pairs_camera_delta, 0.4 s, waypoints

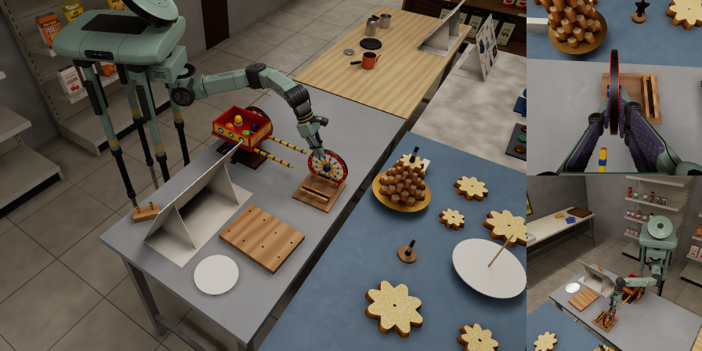R 225 -93 1487, 43 80 42, -53 60 -61, 11. Base. Camera 1140, 0 -71 -70

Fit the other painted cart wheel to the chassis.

position x=-15 y=-52 z=-50 rotation rx=-0.2 ry=+0.1 rz=-0.2 grip=-11 | base forward=+0 left=+0 turn_left=+0.0
